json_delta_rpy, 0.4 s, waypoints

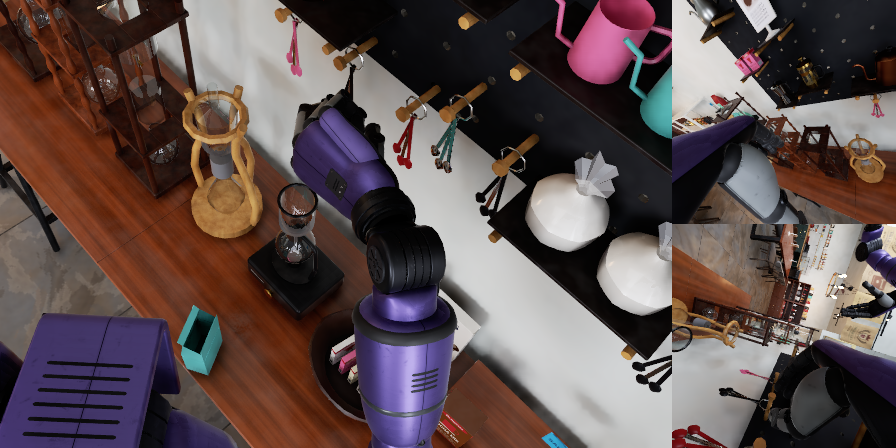R 608 -631 800, 89 -29 -36, 34 93 10, 35, tips 26 51 218, 42 112 219, 11 112 219, -17 70 116, -37 68 104. L 664 -19 1074, 0 0 -100, -100 0 0, 168, tips 26 19 216, 37 -182 218, 7 -183 219, -22 -184 213, -49 -181 180. Camera -84 -546 1674, 49 -6 -87, 2 -100 8

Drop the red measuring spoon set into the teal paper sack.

{"right": {"position": {"x": 7.7, "y": -38.8, "z": -77.9}, "rotation": {"roll": -11.4, "pitch": -15.9, "yaw": -8.9}, "thumb": {"thumb_x": -0.1, "thumb_y": 0.0, "thumb_z": 0.0}, "middle": {"middle_x": 0.2, "middle_y": -0.4, "middle_z": 0.2}, "ring": {"ring_x": -0.2, "ring_y": 0.6, "ring_z": -0.2}, "little": {"little_x": 0.4, "little_y": 0.0, "little_z": -0.1}}, "left": {"position": {"x": 0.1, "y": 0.1, "z": -0.3}, "rotation": {"roll": -0.2, "pitch": -0.2, "yaw": 0.0}}}
